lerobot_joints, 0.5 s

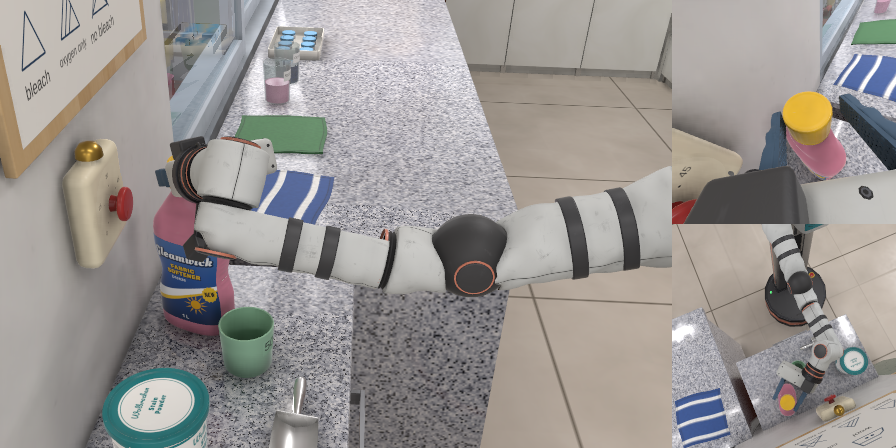R joints 65 1 35 -54 -61 61, 691 -361 250, 56 -72 -42, -79 -61 0, 65. Torso joints 838. Camera 447 462 684, 2 -86 -51, -100 -4 3
{"j1.pos": 65.3, "j2.pos": 1.2, "j3.pos": 35.4, "j4.pos": -53.5, "j5.pos": -61.2, "j6.pos": 60.9, "grip.pos": 67, "t1.pos": 838.4}

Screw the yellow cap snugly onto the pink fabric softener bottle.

{"j1.pos": 65.2, "j2.pos": 1.8, "j3.pos": 36.3, "j4.pos": -51.9, "j5.pos": -61.1, "j6.pos": 59.4, "grip.pos": 40, "t1.pos": 838.4}
